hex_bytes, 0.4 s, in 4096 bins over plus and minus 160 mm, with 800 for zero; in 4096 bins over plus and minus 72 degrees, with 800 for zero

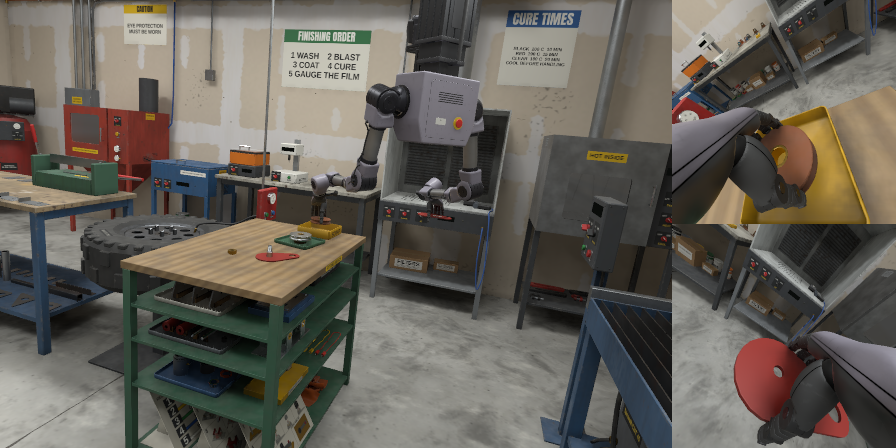R 567 431 2360, 3 100 5, 42 -6 91, 96, tips 15 -5 124, 27 116 118, 5 104 125, -16 103 123, -40 103 102. L -32 455 2163, 4 100 -6, -2 -5 -100, 93, tips 15 -6 125, 27 -115 120, 5 -114 122, -16 -109 120, -40 -101 104. Base. Camera 536, 2 21 98, 100 -9 0

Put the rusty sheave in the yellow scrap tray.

8008008008008008001E280080080080080080080080080080080080080080080084F7398028008008003068008008008008008008008008007F37FD7FE800800800800800800
